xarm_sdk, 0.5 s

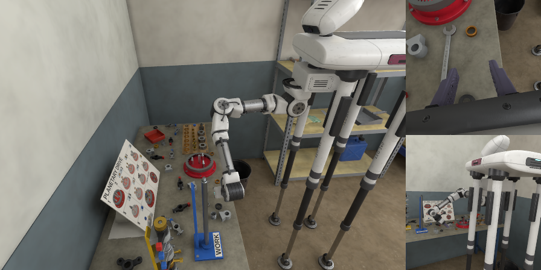R 574 255 63, 18 -68 -71, -96 -26 0, 50. Base. Camera 590 980 845, 8 -84 -54, -100 -7 -3
arm.set_servo_cartesian([574.5, 255.4, 63.4, 179.7, -44.8, -74.5])
arm.set_gripper_position(385)
base.move(0.0, 0.0, 0.0)

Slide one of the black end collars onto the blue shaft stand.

arm.set_servo_cartesian([580.9, 284.9, 62.6, 179.7, -44.7, -74.5])
